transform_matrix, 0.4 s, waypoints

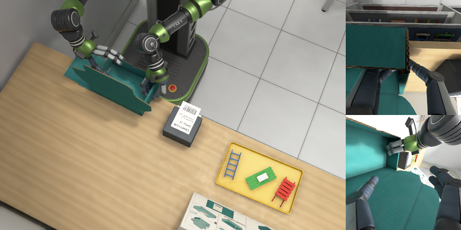R 468 20 181, 3 88 -47, -25 46 85, 110, tips 0 -64 146, 12 63 147, -12 63 147. L 451 171 30, 44 -2 -90, 8 100 1, 8, tips 0 12 144, 12 -14 146, -12 -13 146. Base. Camera 954 470 1489, -30 -12 -95, -43 90 2
right matrix: -0.967 -0.253 0.033 0.468 -0.089 0.459 0.884 0.020 -0.239 0.852 -0.466 0.181; gripper: 0.110; thumb: 0.000 -0.064 0.146; index: 0.012 0.063 0.147; middle: -0.012 0.063 0.147
left matrix: -0.894 0.076 0.441 0.451 0.073 0.997 -0.023 0.171 -0.441 0.011 -0.897 0.030; gripper: 0.008; thumb: 0.000 0.012 0.144; index: 0.012 -0.014 0.146; middle: -0.012 -0.013 0.146
base: 0.000 0.000 0.000

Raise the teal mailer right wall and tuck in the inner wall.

right matrix: -0.976 -0.200 0.089 0.463 -0.022 0.494 0.869 -0.059 -0.218 0.846 -0.486 0.180; thumb: 0.000 -0.064 0.145; index: 0.012 0.063 0.146; middle: -0.012 0.063 0.146
left matrix: -0.919 0.059 0.390 0.455 0.059 0.998 -0.014 0.173 -0.390 0.010 -0.921 0.031; gripper: 0.062; thumb: 0.000 0.044 0.145; index: 0.012 -0.043 0.147; middle: -0.012 -0.043 0.146
